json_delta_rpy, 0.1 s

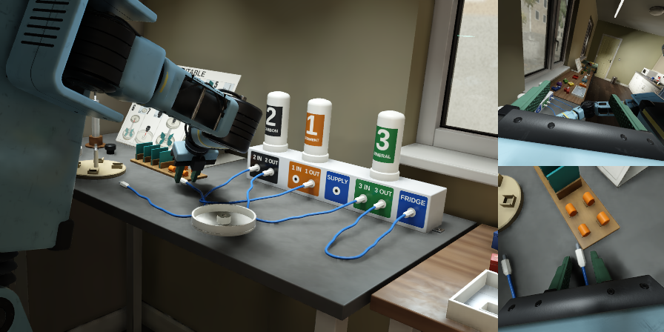R 587 35 23, 26 49 -83, 87 -50 -2, 36. L 432 50 578, 8 -99 -7, -100 -8 3, 110. Camera -562 -910 467, 81 52 -26, 56 -83 6

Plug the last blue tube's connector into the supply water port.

{"right": {"position": {"x": 0.2, "y": 0.2, "z": -1.4}}}
